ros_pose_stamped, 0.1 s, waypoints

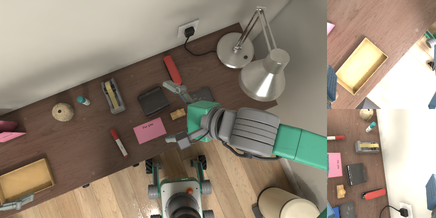R 489 66 460, 30 68 -66, 92 -3 38, 116. L 313 544 299, 32 -17 -93, -34 -94 6, 116. Base. Camera 429 82 1022, 12 -1 -99, -8 -100 0
right_pose: {position: {x: 0.4889, y: 0.0664, z: 0.4595}, orientation: {x: -0.602, y: -0.685, z: -0.390, w: 0.124}}
right_gripper: {position: 0.1160}
left_pose: {position: {x: 0.3135, y: 0.5442, z: 0.2992}, orientation: {x: 0.969, y: -0.164, z: 0.177, w: 0.059}}
left_gripper: {position: 0.1160}
base: {forward: 0.0000, left: 0.0000, turn_left: 0.000}

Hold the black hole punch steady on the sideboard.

right_pose: {position: {x: 0.4900, y: 0.0610, z: 0.4595}, orientation: {x: -0.602, y: -0.685, z: -0.391, w: 0.126}}
left_pose: {position: {x: 0.3143, y: 0.5396, z: 0.3012}, orientation: {x: 0.969, y: -0.165, z: 0.177, w: 0.057}}
base: {forward: -0.0005, left: 0.0001, turn_left: -0.001}
